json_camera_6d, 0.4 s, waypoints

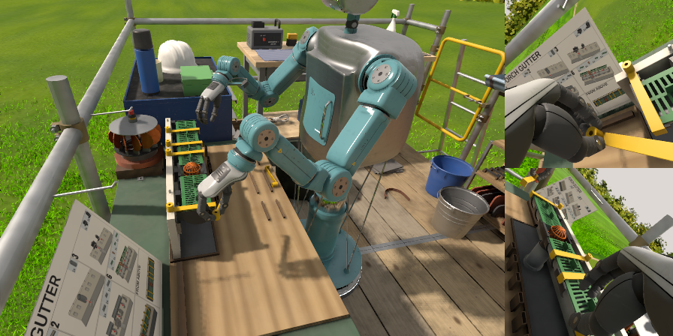R -165 -182 1102, -18 91 37, -52 23 -82, 33, tips 15 23 124, 24 71 126, 6 71 125. L -87 105 710, -2 80 60, 84 -31 45, 9, tips 15 -34 124, 24 -57 126, 6 -60 125. Base. Camera 1456, 4 -82 -57
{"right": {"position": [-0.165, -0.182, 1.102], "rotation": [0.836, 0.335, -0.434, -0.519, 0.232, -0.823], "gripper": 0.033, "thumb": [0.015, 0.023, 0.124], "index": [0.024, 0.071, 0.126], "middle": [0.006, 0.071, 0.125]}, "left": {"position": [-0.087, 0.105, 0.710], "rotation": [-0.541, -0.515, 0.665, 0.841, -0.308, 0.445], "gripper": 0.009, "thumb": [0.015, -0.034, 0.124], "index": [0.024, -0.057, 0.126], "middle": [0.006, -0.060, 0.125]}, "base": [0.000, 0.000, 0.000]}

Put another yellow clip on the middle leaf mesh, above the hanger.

{"right": {"position": [-0.165, -0.182, 1.103], "rotation": [0.837, 0.334, -0.434, -0.519, 0.232, -0.823], "gripper": 0.033, "thumb": [0.015, 0.023, 0.124], "index": [0.024, 0.071, 0.126], "middle": [0.006, 0.071, 0.125]}, "left": {"position": [-0.147, 0.055, 0.736], "rotation": [-0.112, -0.581, 0.806, 0.993, -0.047, 0.104], "gripper": 0.000, "thumb": [0.016, -0.044, 0.121], "index": [0.023, -0.052, 0.124], "middle": [0.006, -0.054, 0.123]}, "base": [0.000, 0.000, 0.000]}
